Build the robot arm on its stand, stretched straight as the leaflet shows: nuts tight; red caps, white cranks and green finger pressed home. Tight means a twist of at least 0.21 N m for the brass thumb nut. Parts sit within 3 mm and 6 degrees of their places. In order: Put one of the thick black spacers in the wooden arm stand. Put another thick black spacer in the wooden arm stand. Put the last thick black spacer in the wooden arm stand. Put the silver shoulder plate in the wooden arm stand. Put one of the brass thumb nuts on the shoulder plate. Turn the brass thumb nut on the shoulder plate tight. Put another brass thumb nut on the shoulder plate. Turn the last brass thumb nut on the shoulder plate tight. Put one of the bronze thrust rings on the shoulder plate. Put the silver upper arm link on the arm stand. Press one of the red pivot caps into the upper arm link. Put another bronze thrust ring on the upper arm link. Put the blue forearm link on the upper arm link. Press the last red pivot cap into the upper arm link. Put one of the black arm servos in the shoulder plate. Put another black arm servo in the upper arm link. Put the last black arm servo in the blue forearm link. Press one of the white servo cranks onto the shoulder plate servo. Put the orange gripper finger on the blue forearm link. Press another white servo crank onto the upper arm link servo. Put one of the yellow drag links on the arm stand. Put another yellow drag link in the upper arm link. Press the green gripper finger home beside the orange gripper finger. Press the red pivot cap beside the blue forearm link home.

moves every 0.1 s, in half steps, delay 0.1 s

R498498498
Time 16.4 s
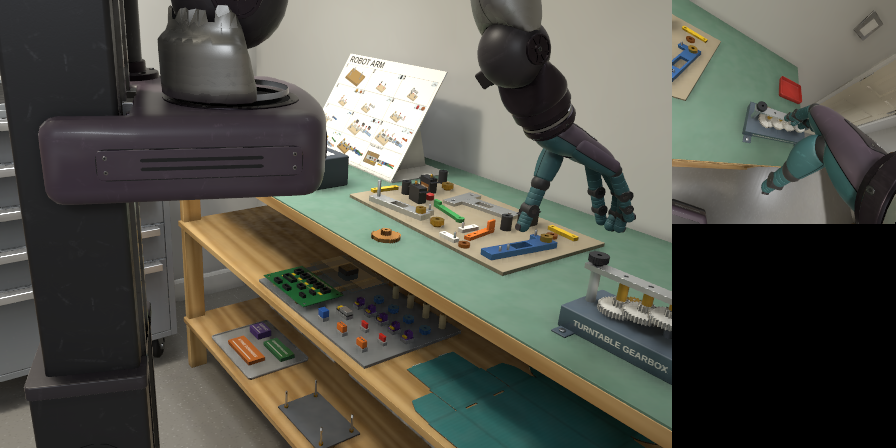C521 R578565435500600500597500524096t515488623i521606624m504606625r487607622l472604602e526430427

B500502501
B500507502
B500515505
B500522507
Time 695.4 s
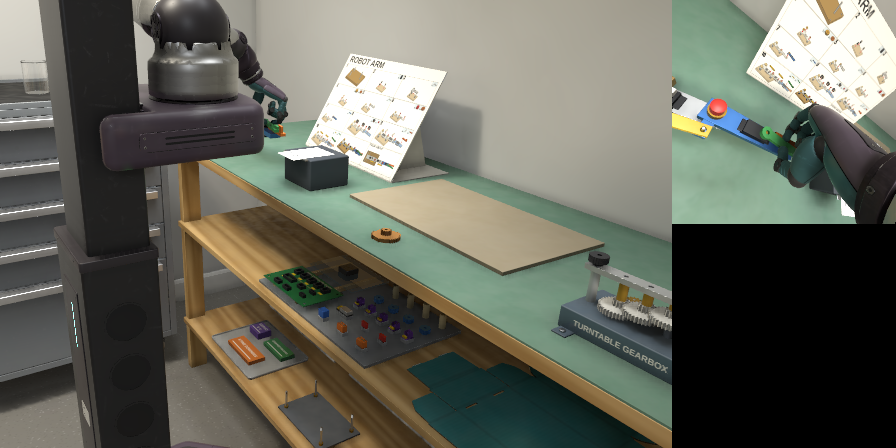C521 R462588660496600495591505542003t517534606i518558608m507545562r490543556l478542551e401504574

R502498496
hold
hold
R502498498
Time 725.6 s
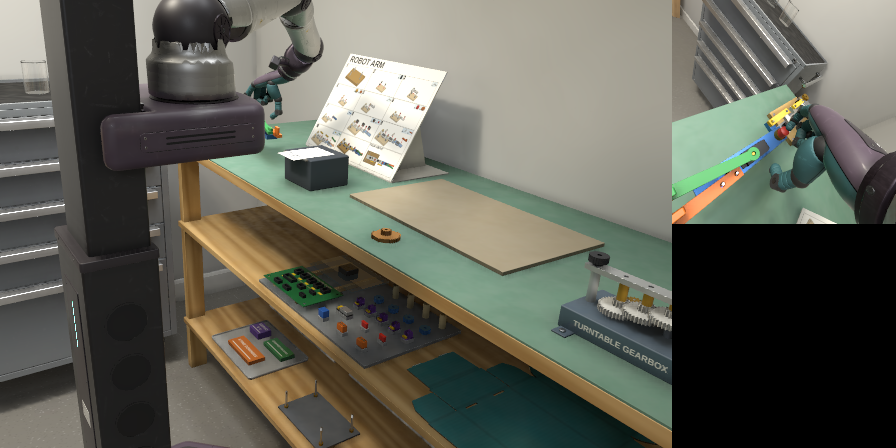C521 R455583678488599508415486551039t516510615i515584616m506544574r490540566l478539559e479502581

hold
hold
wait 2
R499504494
R499500494
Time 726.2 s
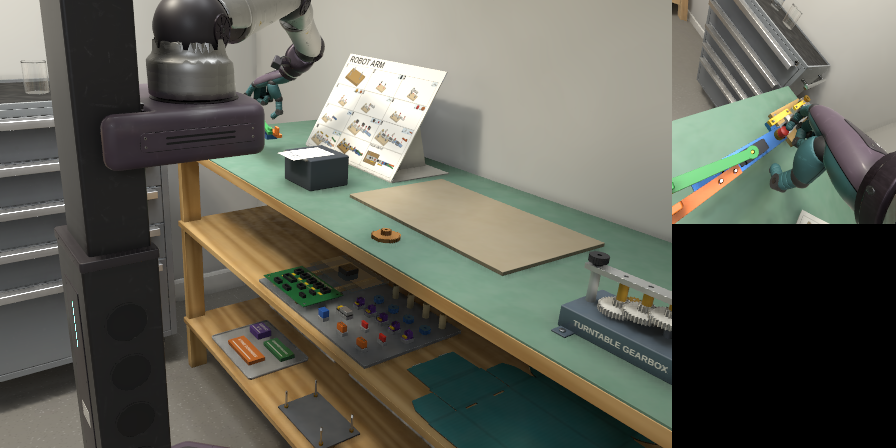C521 R455583679488599508414486549039t516510615i515584616m506544574r490540566l478539559e478504582

R499496494
R499492494i500497500
R499486494
R499480494
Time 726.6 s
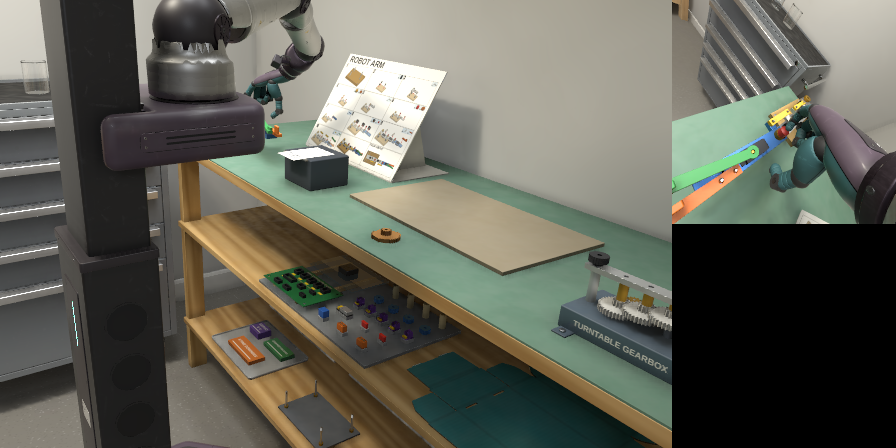C521 R455583678489599507414487549038t516510615i515582616m506544574r490540566l478539559e478503582

R500480496i500501500
Ri500502500
hold
hold
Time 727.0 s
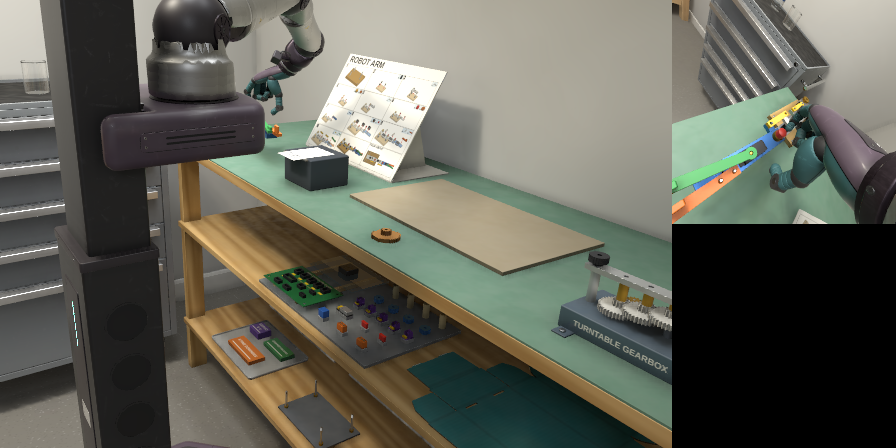C521 R455580678489599507414487549038t515510615i515583616m506544574r490540566l478539559e478501582

hold
R497496494502510500500
R493496493502520500500
R491496489500532500500
R488496487500540502500
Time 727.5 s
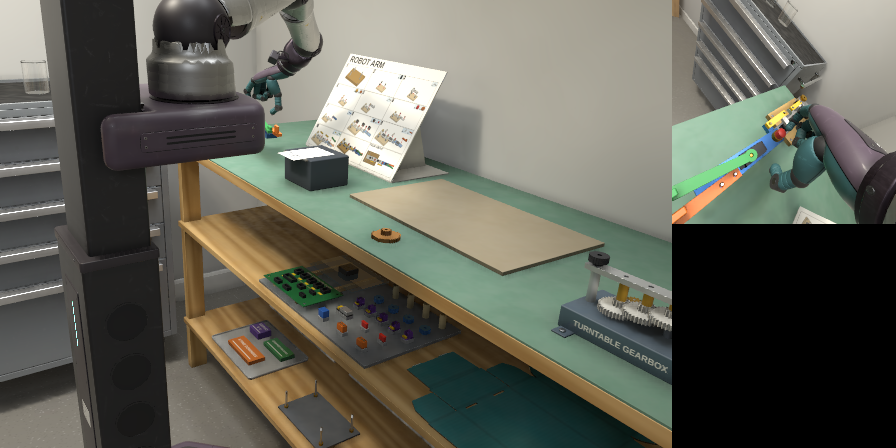C521 R455580678489599508417487555039t515510615i515583616m506544574r490540566l478539559e479499581

R488498487498544502500
R490498487500546502500
R490498487500548500500
R490496485500546500500
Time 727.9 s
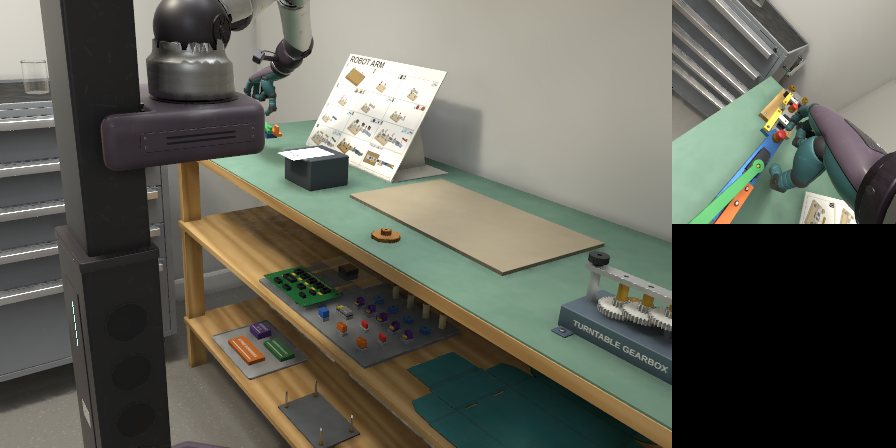C521 R453580677490599510433486573039t515510615i515583616m506544574r490540566l478539559e480489578

R490496487500540500500
R493498489500532500500
R495498493500520500500
hold
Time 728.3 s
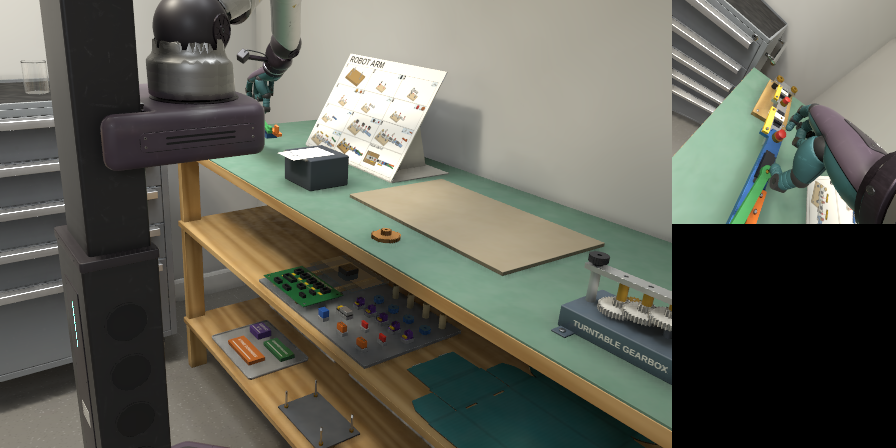C521 R452580675492599512451486586039t515510615i515583616m506544574r490540566l478539559e478481575

R500498496502504500500
hold
R500498496
R500498496500500500500
